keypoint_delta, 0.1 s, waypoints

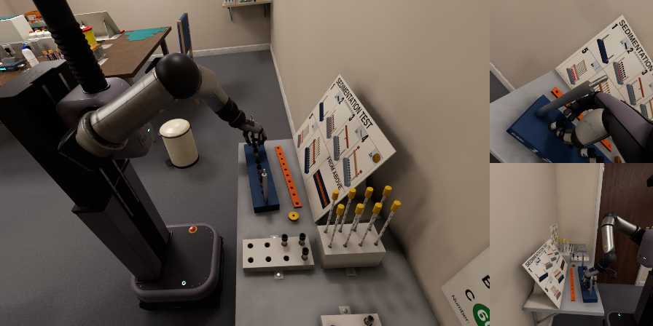R -15 562 723, 0 100 0, 100 0 1, 22, tips 12 22 104, 20 56 105, 5 56 105, -8 34 55. Base. Camera 1437, -6 67 74, 100 9 0

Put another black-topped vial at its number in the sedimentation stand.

R531470439494500502502500502t500500500i499501500m500500500r500500499 B500501500
